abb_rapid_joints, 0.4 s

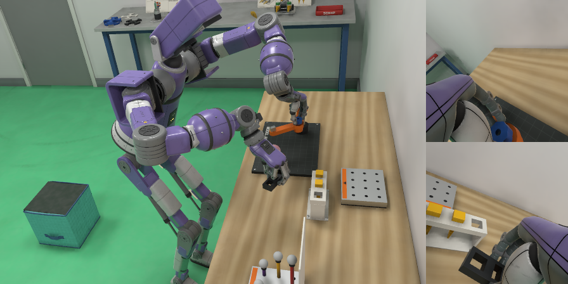R joints 122 51 -98 114 -126 77 -99, 553 -181 142, 0 0 -100, 98 -21 0, 26, tips 15 25 124, 25 66 125, 7 67 125, -10 43 56. L joints 140 22 -117 100 87 -103 149, 513 147 166, 1 3 -100, -21 -98 -4, 27, tips 15 -23 125, 24 -65 125, 6 -66 125, -10 -40 66. Torso joints 408. Base. Camera 957 -1116 970, -46 70 -55, 87 48 -12
T_ROB_R: MoveAbsJ [122.4,50.7,-97.8,113.8,-126.3,76.9,-98.7], vmax, fine, tool0;
T_ROB_R: g_MoveTo 26.2;
T_ROB_R: Set_thumb [14.8,25.4,124.3];
T_ROB_R: Set_index [24.5,66.1,125.0];
T_ROB_R: Set_middle [6.9,66.9,125.2];
T_ROB_R: Set_ring [-10.3,43.3,55.8];
T_ROB_L: MoveAbsJ [140.1,22.3,-117.0,99.9,87.3,-102.9,148.8], vmax, fine, tool0;
T_ROB_L: g_MoveTo 27.1;
T_ROB_L: Set_thumb [15.0,-23.2,124.5];
T_ROB_L: Set_index [23.6,-64.6,125.4];
T_ROB_L: Set_middle [6.5,-66.1,125.2];
T_ROB_L: Set_ring [-10.0,-40.1,66.1];
Set_torso [407.5];
Set_base [0.0,0.0,0.0];

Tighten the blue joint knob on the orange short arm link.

T_ROB_R: MoveAbsJ [122.2,50.6,-97.9,113.7,-126.3,76.9,-98.6], vmax, fine, tool0;
T_ROB_R: g_MoveTo 11.3;
T_ROB_R: Set_thumb [17.9,50.4,116.3];
T_ROB_R: Set_index [22.4,52.6,120.5];
T_ROB_R: Set_middle [5.9,54.9,120.2];
T_ROB_L: MoveAbsJ [143.9,32.6,-119.3,116.1,70.2,-88.2,121.7], vmax, fine, tool0;
T_ROB_L: g_MoveTo 8.2;
T_ROB_L: Set_thumb [17.3,-50.4,116.6];
T_ROB_L: Set_index [21.8,-52.5,121.6];
T_ROB_L: Set_middle [5.5,-53.7,121.1];
T_ROB_L: Set_ring [-10.0,-40.1,63.1];
Set_base [-0.1,-0.2,0.0];
